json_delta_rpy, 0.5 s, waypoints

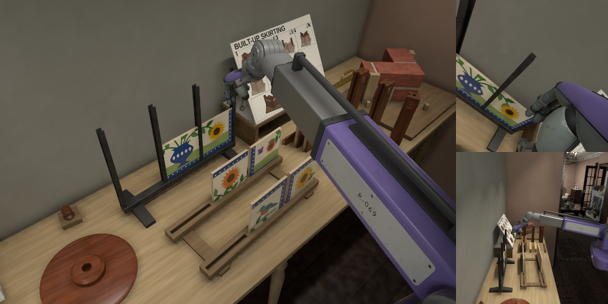R 807 9 313, 1 -7 -100, 96 27 -1, 34, tips 15 23 122, 23 72 123, 7 72 123, -8 31 78, -18 32 70. Base. Camera 30 384 904, 67 -30 -68, -41 -91 0

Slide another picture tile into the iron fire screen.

{"arm": {"position": {"x": -27.9, "y": -98.9, "z": -112.4}, "rotation": {"roll": -0.7, "pitch": -0.6, "yaw": -0.4}, "thumb": {"thumb_x": 0.1, "thumb_y": 0.8, "thumb_z": -0.1}, "ring": {"ring_x": 0.0, "ring_y": 0.1, "ring_z": -1.1}, "little": {"little_x": 0.3, "little_y": 0.2, "little_z": 0.6}}}
